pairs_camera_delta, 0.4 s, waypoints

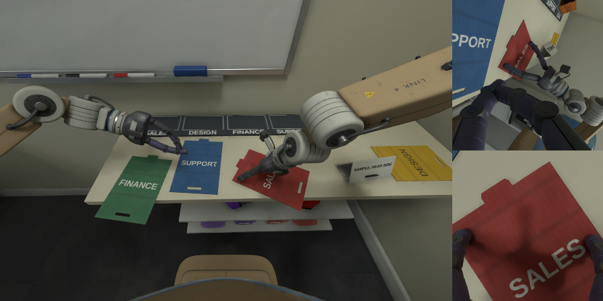R 111 62 552, -20 29 94, 89 -35 30, 126, tips 0 -73 146, 0 76 146. L -122 -29 474, 91 25 32, 38 -82 -44, 0, tips 0 -27 136, 0 -34 156. Base. Head 0 50. Camera 1239, 0 -64 -77

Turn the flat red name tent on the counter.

R: position x=-7 y=+8 z=+0 rotation rx=-2.8 ry=+11.9 rz=+12.4 grip=-12 thumb thumb_x=+0 thumb_y=+6 thumb_z=+2 index index_x=+0 index_y=-8 index_z=+3 | L: position x=+0 y=+0 z=+0 thumb thumb_x=+0 thumb_y=-4 thumb_z=-4 index index_x=+0 index_y=+12 index_z=+0 | base forward=+0 left=+0 turn_left=+0.0 | head pan=-0.1 tilt=+0.0
